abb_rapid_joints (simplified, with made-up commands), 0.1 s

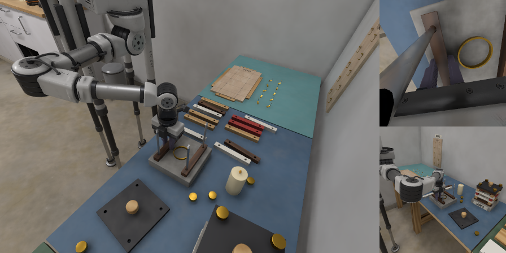R joints 76 90 -99 131 -97 83 -52, 590 -68 57, 0 0 -100, 95 31 0, 21. Torso joints 654. Base. Camera 985 -347 613, -52 51 -69, 66 75 6
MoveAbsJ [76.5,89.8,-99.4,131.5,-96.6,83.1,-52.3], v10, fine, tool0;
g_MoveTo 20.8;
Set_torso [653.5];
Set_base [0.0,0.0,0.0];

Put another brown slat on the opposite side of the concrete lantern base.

MoveAbsJ [76.5,89.7,-99.7,131.5,-97.0,82.8,-52.3], v20, fine, tool0;
g_MoveTo 30.9;
Set_base [-0.2,0.1,0.0];
